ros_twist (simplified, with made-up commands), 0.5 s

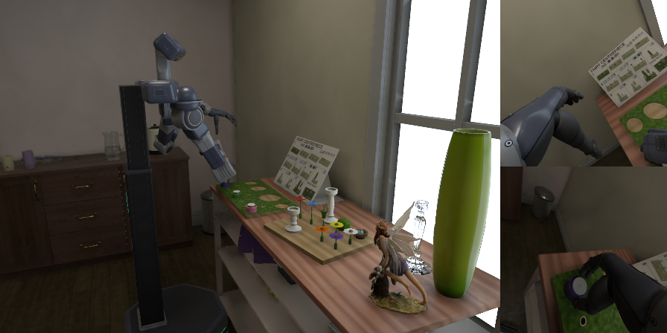R 357 223 57, 0 -1 -100, 71 70 0, 46, tips 14 16 125, 24 77 125, 6 77 125, -10 42 57, -22 41 52. L 401 301 333, 34 -4 -94, -93 11 -34, 96, tips 15 12 123, 21 -106 124, 4 -106 125, -13 -107 122, -28 -104 102. Base. Camera -203 -1654 638, 34 90 -25, 93 -36 -2

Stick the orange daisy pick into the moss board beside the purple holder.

right_twist: {linear: {x: 0.000, y: 0.001, z: 0.017}, angular: {x: 0.00, y: 0.00, z: 0.00}}
right_gripper: {position: 0.049}
right_thumb: {thumb_x: 0.002, thumb_y: 0.002, thumb_z: 0.000}
right_index: {index_x: 0.000, index_y: 0.000, index_z: 0.000}
right_middle: {middle_x: 0.000, middle_y: 0.000, middle_z: 0.000}
right_ring: {ring_x: 0.000, ring_y: 0.003, ring_z: 0.012}
right_little: {little_x: 0.000, little_y: 0.001, little_z: 0.005}
left_twist: {linear: {x: 0.000, y: 0.000, z: 0.000}, angular: {x: 0.00, y: 0.00, z: 0.00}}
left_gripper: {position: 0.096}
left_thumb: {thumb_x: 0.000, thumb_y: 0.000, thumb_z: 0.000}
left_index: {index_x: 0.000, index_y: 0.000, index_z: 0.000}
left_middle: {middle_x: 0.000, middle_y: 0.000, middle_z: 0.000}
left_ring: {ring_x: 0.000, ring_y: 0.000, ring_z: 0.000}
left_little: {little_x: 0.000, little_y: 0.000, little_z: 0.000}
cmd_vel: {linear: {x: 0.000, y: 0.000}, angular: {z: 0.000}}
